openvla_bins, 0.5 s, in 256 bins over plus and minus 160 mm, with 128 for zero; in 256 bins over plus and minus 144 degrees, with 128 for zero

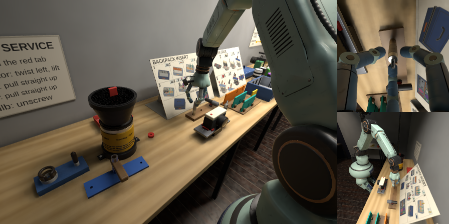R 137 -52 784, -8 85 53, -7 -53 84, 30, tips 0 -23 146, 20 11 147, -20 11 147. Base. Camera 1278, 7 -84 -53

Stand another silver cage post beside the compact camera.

128 128 128 128 128 128 0 128 135 128 122 124 128 134 124 128 128 128 128
